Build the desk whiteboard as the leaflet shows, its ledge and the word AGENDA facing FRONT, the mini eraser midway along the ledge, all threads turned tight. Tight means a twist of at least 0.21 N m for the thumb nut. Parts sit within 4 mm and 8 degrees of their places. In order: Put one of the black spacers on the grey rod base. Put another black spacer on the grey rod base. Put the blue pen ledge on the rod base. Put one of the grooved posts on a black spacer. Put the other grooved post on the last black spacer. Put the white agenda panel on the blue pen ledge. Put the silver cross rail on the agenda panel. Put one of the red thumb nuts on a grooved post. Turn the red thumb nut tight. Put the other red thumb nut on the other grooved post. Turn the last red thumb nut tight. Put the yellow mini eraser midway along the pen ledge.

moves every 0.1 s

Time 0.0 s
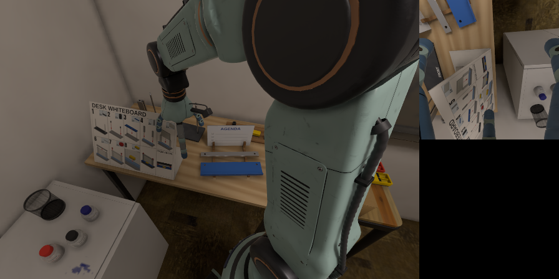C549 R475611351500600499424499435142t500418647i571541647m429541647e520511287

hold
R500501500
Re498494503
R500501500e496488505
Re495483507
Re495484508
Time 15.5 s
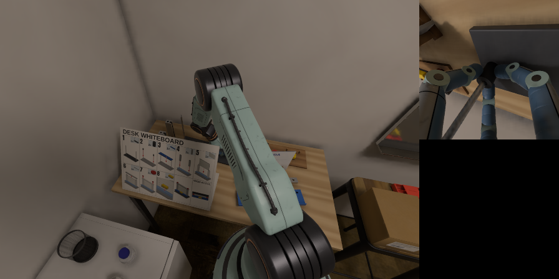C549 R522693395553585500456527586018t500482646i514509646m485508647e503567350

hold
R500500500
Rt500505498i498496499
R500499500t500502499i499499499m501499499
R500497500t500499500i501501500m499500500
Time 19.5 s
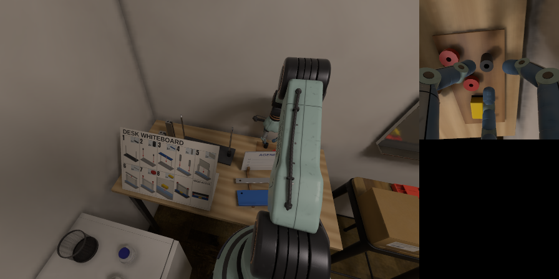C549 R575685412499600500577500564040t500472647i525514646m475514647e555562352

R500514498t500506498i494497498m507496497
R500517498t500501500i499500500m502499500
R500516499t500503499i496498499m504498499
R499515499t500499501i500500501m499501501
R499512500t500502500i498499500m502499500
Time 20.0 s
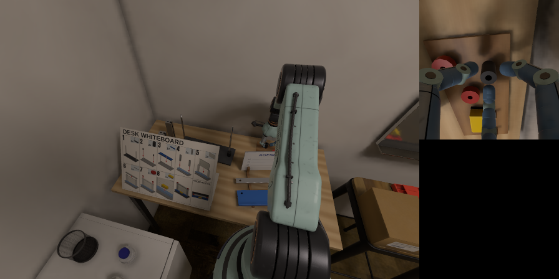C549 R574693411499600500577501564032t500475646i521512646m480512646e555567354

R500507500t500498501i502501501m498501501
Rt500502499i497498499m503498499
Rt500499501i501500501m499501501
R500500500
Rt500503501i498499501m502499501
Rt500505500i496498500m504498500
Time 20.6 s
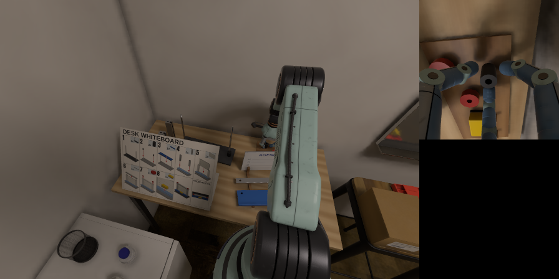C549 R574694411499600500577500564032t500476647i521512647m480512647e555569354

Rt500506500m504497500
Rt500506500i496498500m504497500
Rt500505500i496498500m504497500
Rt500506500i496498500m504498500
Rt500501500i496497500m501500500
Rt500502499i498499499m503498499
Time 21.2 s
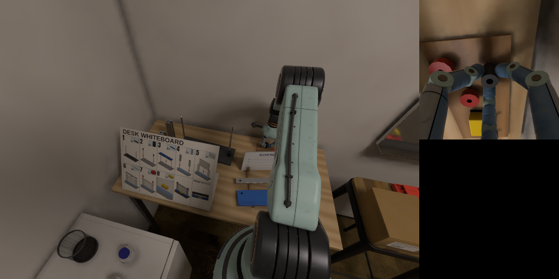C549 R574694411499600500577500564018t500484648i515509647m485509647e555568354

Rt500505497i494497497m507495496
Rt500506497
hold
hold
R500488500
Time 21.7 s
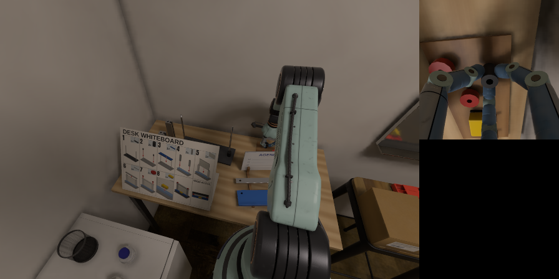C549 R574694411499600500577500564017t500485647i514508647m485509647e555569354

R498475500
R491463500
R482457501
R472455502
R465457502499501500500t500506497i493496496m508495496
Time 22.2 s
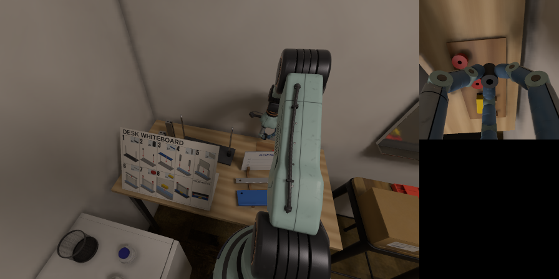C549 R567675411499600500577500564017t500485647i514508647m485509647e549554349

R461460502499507500500m509494496
R458462502500515500500t500507497i492496496
R455465502500526500500t500506498i494497497m508495496
R453467503500534500500t500505498i495497498m507495497
R453470503500540501500t500506498i494497497m508495496
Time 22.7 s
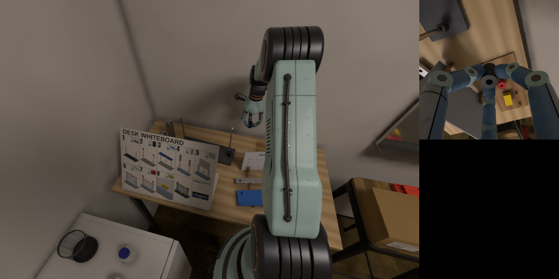C549 R547657412500600500592500539016t500485647i514508646m485509647e536542342

R452471503500544501500t500507497i493497497m509494495
R451473503500545501500i492496496
R451475502500545500500
R450476502500543500500
R448476503500540501500
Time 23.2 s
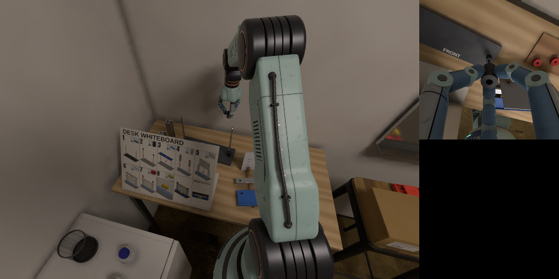C549 R520642414500600500592500461016t500485647i514508646m485508647e524537337

R448479503500532501500
R447481503500524500500
R447484503500513500500
R445485503500505501500
R445489502
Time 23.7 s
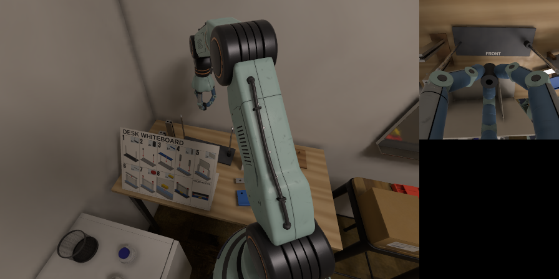C549 R488630415500600500566500425016t500485647i514508646m485508647e512540336

R446495502t500505498i495498498m506496497
R450503503
R458512502m507495496
R474518501t500506497i494497497m509494496
R487518501t500505498i495498498m507495497
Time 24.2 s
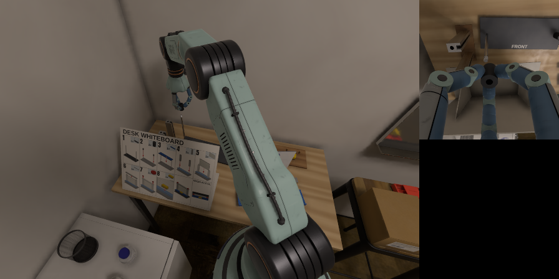C549 R465633416500600499566499425016t500485647i514508646m485508647e500550340

R496511501
R500504500
Rm507495496
hold
R500500500
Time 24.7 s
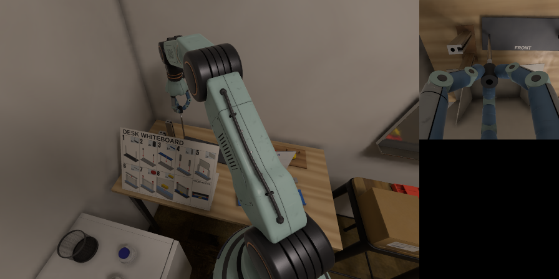C549 R464636416500600500566500425017t500485647i514509646m485508647e500551340

R500502500
R500504499
R500505499
R500505500
R500506500
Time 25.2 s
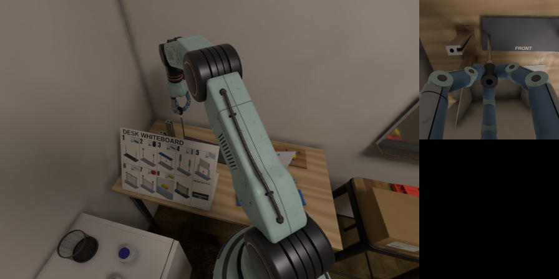C549 R464638416500600500566500425017t500485647i514509646m485508647e499551340

R500506500
R500506499
R500505500
R500505500
R500505500
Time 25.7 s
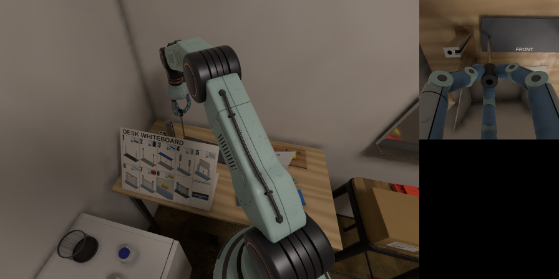C549 R464641416500600500566500425017t500485647i514509646m485508647e499552341

hold
Ri496497498
hold
hold
R500510500
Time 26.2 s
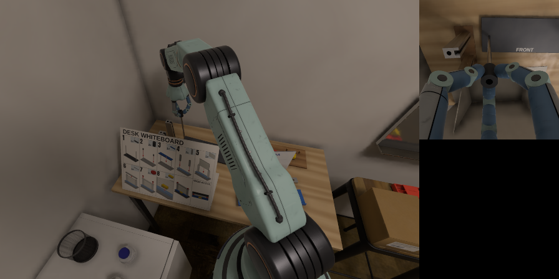C549 R464642416500600500566500425017t500485647i514508646m485508647e499553341

R501521501500500501500
R501524501499500505500
R502522500498500510500
R503522500497500515500
R504525501496500518500
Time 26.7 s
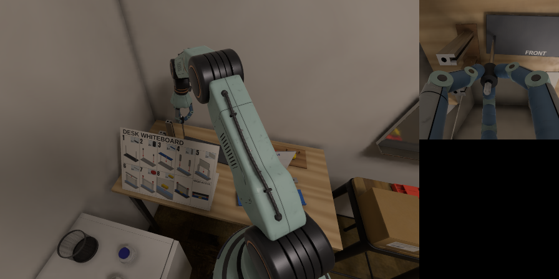C549 R464652416490599498566505425017t500485647i514508646m485508647e502556344

R504526501496500520500
R504526501496500520500t499507497i495498498m509495496
R503526501496500519500i494498498
R503526500497500518500t499508496m510495495
R502526500498500513500t499508496
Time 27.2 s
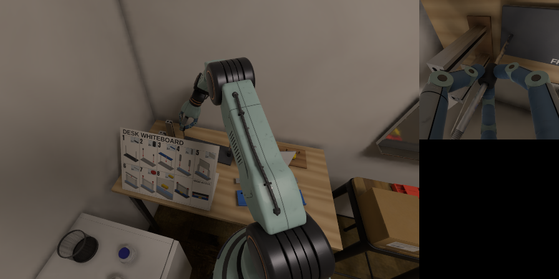C549 R465667416453588491560524423017t500484647i514508646m484508647e511564352

R501528500499500507500
R501536500
R501543500
R500541500
R501533500
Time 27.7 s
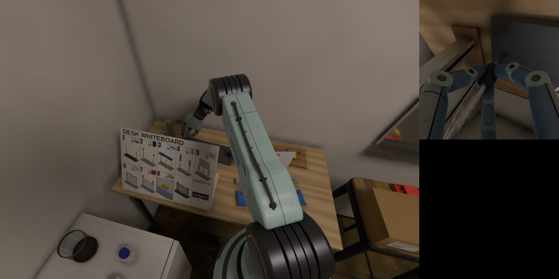C549 R465684416448585490558526423017t500485647i514508646m483508647e512578357

R501523499t499507497m512496495
R501515499
R501507500
hold
hold
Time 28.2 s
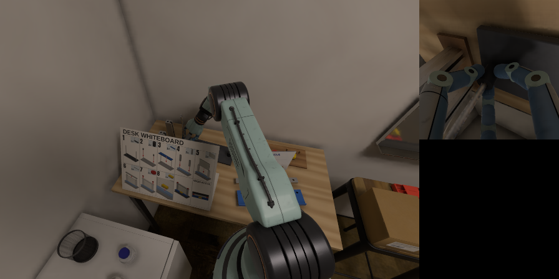C549 R465693416448585490558526423017t500484647i514508646m483508647e512583358

Rt499505498i496498499m510497496
R500497500t500502499i499499499m503499498
R501489500t500499500i501501500m499501500
R503479500t500497500i502502500m497501500
R510470501500502499500t500495500i504503500m496502500
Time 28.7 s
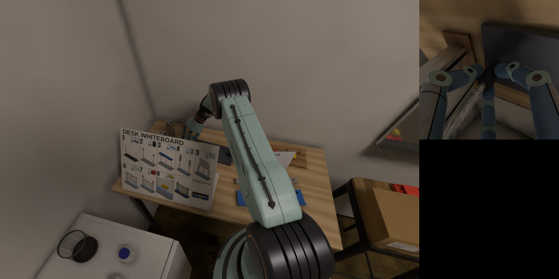C549 R466689416448585490558527423021t500482647i515509646m481509648e512579357

R518466501500504498500t500482499i514508500m487508499
R526460501500505496500t500474498i524513500m476515497
R530456500500506494500t500466499i531518501m471518499
R533453497500508493500t500466499i533519500m470519499
R534455494500509493500t500474500i524514500m478513500
